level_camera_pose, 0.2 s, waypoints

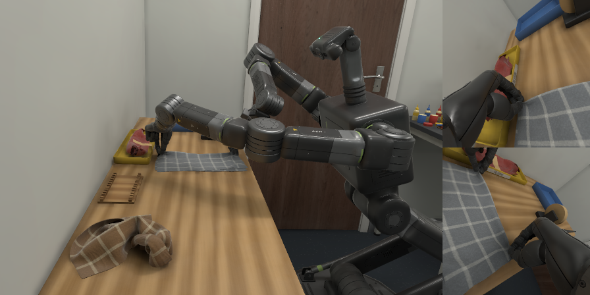R 68 405 1196, -5 100 5, -76 -7 64, 0, tips 19 41 123, 18 54 126, 6 46 122, -10 43 56, -22 42 51. L -182 406 1153, -8 98 15, 44 17 -88, 0, tips 13 -40 123, 23 -52 126, 6 -52 124, -10 -43 56, -22 -42 51. Base. Camera 1231, 2 32 95, 100 -6 0
R517601549495600505424493564000t500500500i500500500m500500500r500500500l500500500 L455601538492598515544517412000t500500500i500500500m500500500r500500500l500500500 B500500500

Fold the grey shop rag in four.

R517602550495600505424493564000t500527487i502483492m498493496r499500501 L454602539492598516544518412000t504480492i498511495m500510495r499500500
